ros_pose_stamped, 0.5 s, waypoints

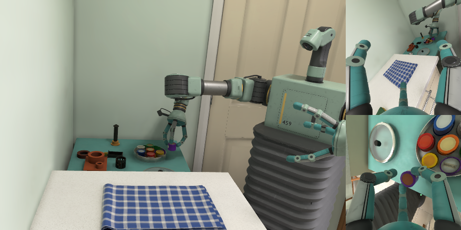R 252 -483 895, 51 25 -82, -74 -36 -57, 37, tips 0 -24 145, 26 13 146, -24 12 146. L 476 116 1184, 5 -100 -8, -100 -4 -3, 142, tips 0 82 147, 71 -41 147, -71 -41 147. Base. Camera 1366 373 1455, -75 -59 -29, -63 77 9
right_pose: {position: {x: 0.2517, y: -0.4830, z: 0.8954}, orientation: {x: -0.809, y: 0.505, z: -0.158, w: 0.256}}
right_gripper: {position: 0.0369}
right_thumb: {thumb_x: 0.0000, thumb_y: -0.0238, thumb_z: 0.1453}
right_index: {index_x: 0.0255, index_y: 0.0125, index_z: 0.1463}
right_middle: {middle_x: -0.0243, middle_y: 0.0118, middle_z: 0.1459}
left_pose: {position: {x: 0.4760, y: 0.1161, z: 1.1840}, orientation: {x: 0.525, y: -0.516, z: 0.497, w: 0.460}}
left_gripper: {position: 0.1421}
left_thumb: {thumb_x: 0.0000, thumb_y: 0.0820, thumb_z: 0.1466}
left_index: {index_x: 0.0711, index_y: -0.0410, index_z: 0.1465}
left_middle: {middle_x: -0.0711, middle_y: -0.0410, middle_z: 0.1465}
base: {forward: 0.0000, left: 0.0000, turn_left: 0.000}

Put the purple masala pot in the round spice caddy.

right_pose: {position: {x: 0.2386, y: -0.5703, z: 0.8952}, orientation: {x: -0.606, y: 0.736, z: -0.232, w: 0.192}}
right_gripper: {position: 0.0225}
right_thumb: {thumb_x: 0.0000, thumb_y: -0.0238, thumb_z: 0.1454}
right_index: {index_x: 0.0201, index_y: 0.0112, index_z: 0.1443}
right_middle: {middle_x: -0.0196, middle_y: 0.0115, middle_z: 0.1442}
left_pose: {position: {x: 0.4761, y: 0.1161, z: 1.1840}, orientation: {x: 0.525, y: -0.516, z: 0.497, w: 0.459}}
